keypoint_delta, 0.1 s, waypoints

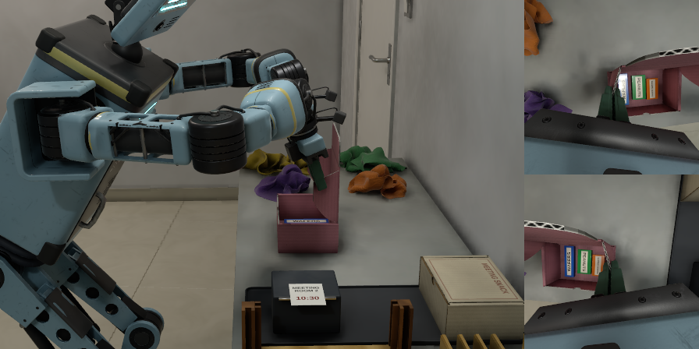R 125 494 1505, 31 95 9, 27 0 -96, 2. L 127 493 1714, 31 95 -9, -30 0 -96, 2. Base. Camera 662, 0 30 95, 100 0 0

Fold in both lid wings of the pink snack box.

R499501508503500487498500495 L498501494506499509500499501 B500500499
